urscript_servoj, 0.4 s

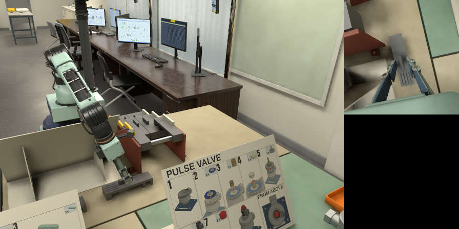R joints 13 59 23 58 -2 66 -91, 680 62 920, -1 31 -95, 100 3 0, 34. Torso joints 365. Base. Camera 1488 -197 1557, -79 44 -42, 48 87 2
servoj([0.2236, 1.0347, 0.3986, 1.0089, -0.0289, 1.1485, -1.5967])
rq_move(192)
set_torso([0.365])
set_base([0.000, 0.000, 0.0000])

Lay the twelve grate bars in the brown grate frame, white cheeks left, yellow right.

servoj([0.2205, 1.0394, 0.3979, 1.0218, -0.0296, 1.1271, -1.5951])
